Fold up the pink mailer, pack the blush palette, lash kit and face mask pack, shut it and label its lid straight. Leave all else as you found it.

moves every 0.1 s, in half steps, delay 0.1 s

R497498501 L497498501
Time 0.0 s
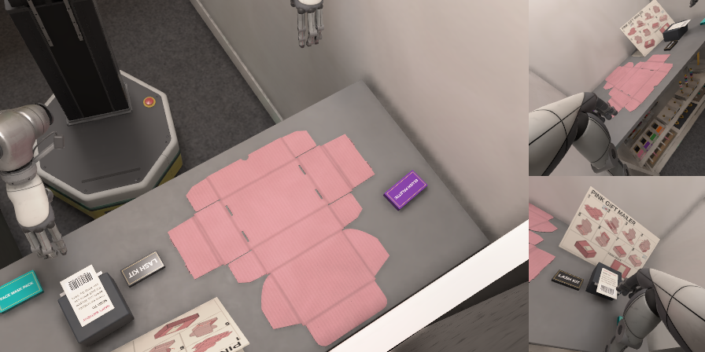C567 R403792343500600500527500404103t509490633i525612635m507613635r489613631e324782399 L535782473500600500473500596104t509510633i525388635m506387635r489387631e478775552

R497492501 L497492501
R497478501e503480499 L497478501e503482499
R497464501e500464500 L497462503e501464498
R497458503e500456500 L497458503e499458497
R497466503e499464502 L497464503e499464497
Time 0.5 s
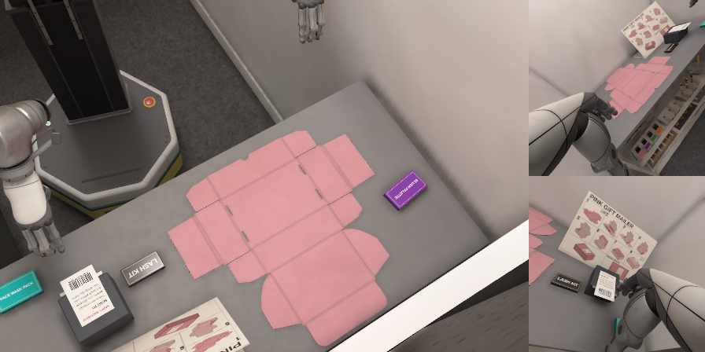C567 R403786343500600500527500404103t509490633i525612635m507613635r489613631e324778399 L535777473500600500473500596104t509510633i525388635m506387635r489387631e478771552

R497478501e502478501 L497478501e501478498
hold
hold
hold
hold
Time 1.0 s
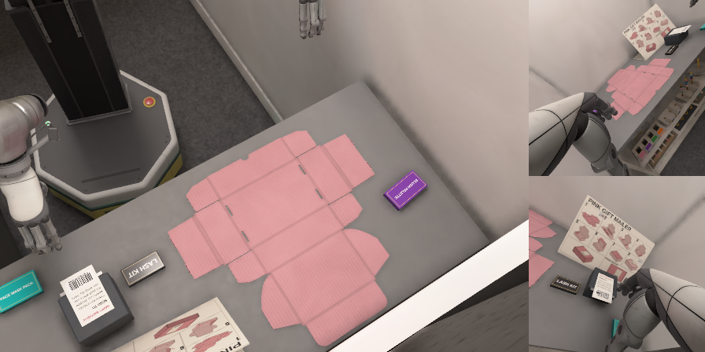C567 R403783343500600500527500404103t509490633i525612635m507613635r489613631e324773399 L535774473500600500473500596104t509510633i525388635m506387635r489387631e478766552

R497498503
L496498500
L494506489499500502500
L487518469498502506500
L477532447499504508500
L464542426498506510500
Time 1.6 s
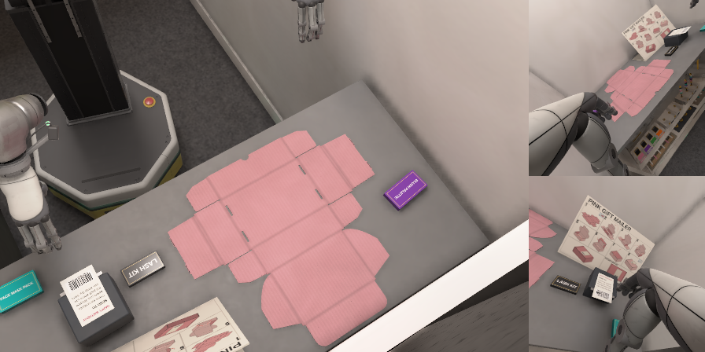C567 R403783343500600500527500404103t509490633i525612635m507613635r489613631e324773399 L534776469498600499473500596104t509510633i525388635m506387635r489387631e478767550

L452550406498508514500e505538437
L439554386498510516500
L420554369498514514500
L403552358498516514500
L386546348499518513500
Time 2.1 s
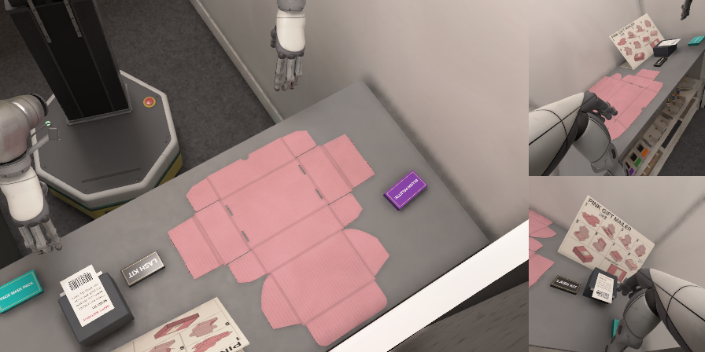C567 R403783343500600500527500404103t509490633i525612635m507613635r489613631e324773399 L519790442484599500482497598104t509510633i525388635m506387635r489387631e480776533

L368536345498522510500e500534387
L355526350500524506500e498526384
L343518356498526504500e496518381
L337508371498526499500e490510383
L335500387497526497500e489504387
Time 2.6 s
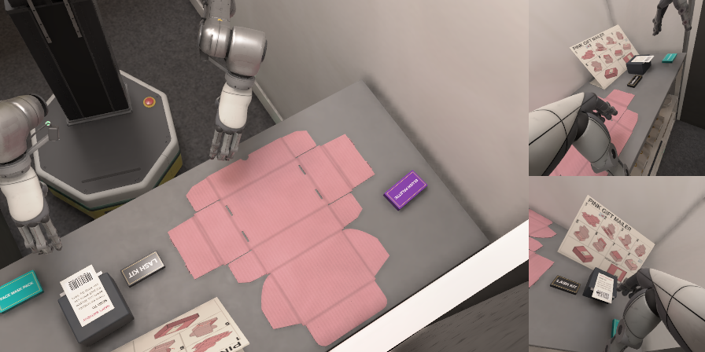C567 R403783343500600500527500404103t509490633i525612635m507613635r489613631e324773399 L483800400477597506504495600104t509510633i525388635m506387635r489387631e480784502

L338494404496526494500e486498392
L348490423495526491500e485494401
L360490441494524489500e485490411
L379490458494520489500e486488425
L398490468493518491500e488486436
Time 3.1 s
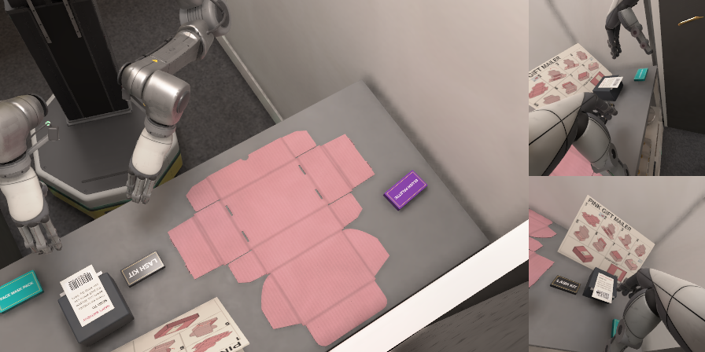C567 R403783343500600500527500404103t509490633i525612635m507613635r489613631e324773399 L442800376486599509527495596104t509510633i525388635m506387635r489387631e477783474

L420494479494514493500e490488450
L442496489496510494500e494490463
L466496494497506497500e495492476
L484496498498504499500
L495498502
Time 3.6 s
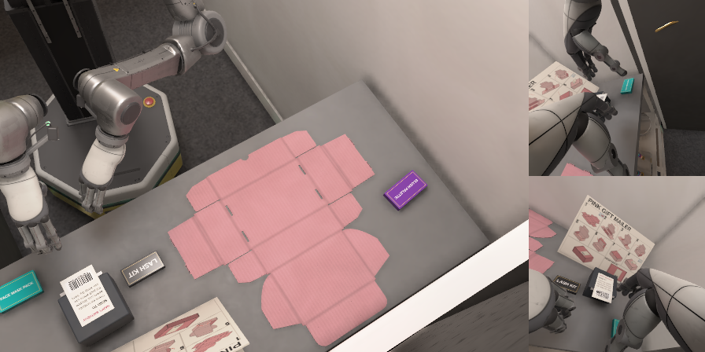C567 R403783343500600500527500404103t509490633i525612635m507613635r489613631e324773399 L423798370495600506538496592104t509510633i525388635m506387635r489387631e475780461

hold
hold
hold
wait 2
L498496504
hold
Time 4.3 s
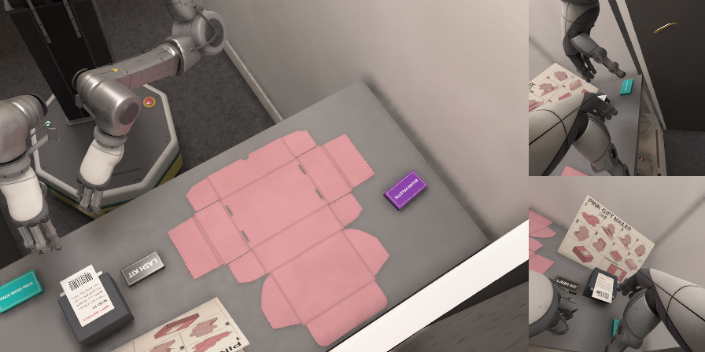C567 R403783343500600500527500404103t509490633i525612635m507613635r489613631e324773400 L422798370494600506539497592104t509510633i525388635m506387635r489387631e474780461

hold
hold
B501501504
B504505514
B507509528
L504500502 B510514542
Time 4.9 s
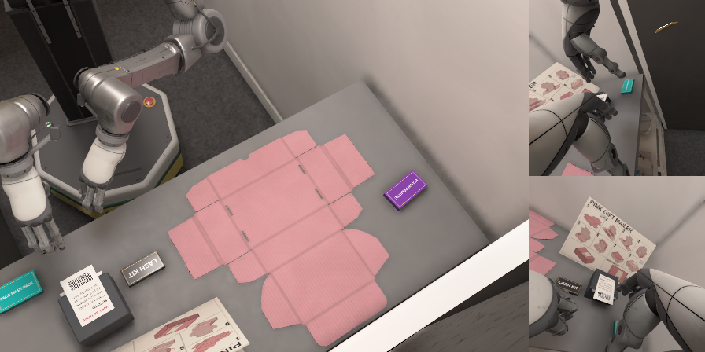C567 R406783343500600500529500404103t509490633i525612635m507613635r489613631e327773398 L425798371495600506537496593104t509510633i525388635m506387635r489387631e476780463

B513518553
B515521562
B516522569
B517524573
B518524573
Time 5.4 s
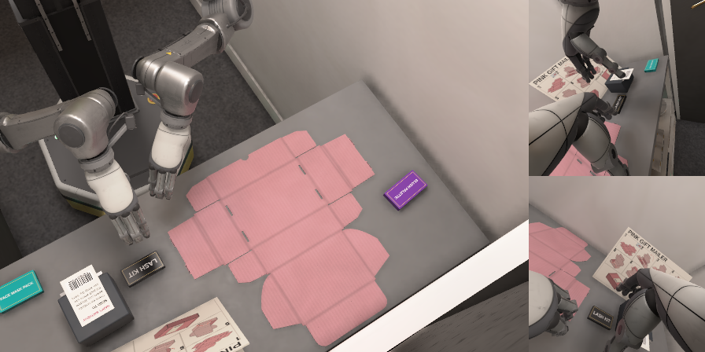C567 R450783350500600500548500412103t509490633i525612635m507613635r489613631e360773388 L462798381493600505517496598104t509510633i525388635m506387635r489387631e493780482

B517524571
B515522565
B514519558
B511515547
B508511534
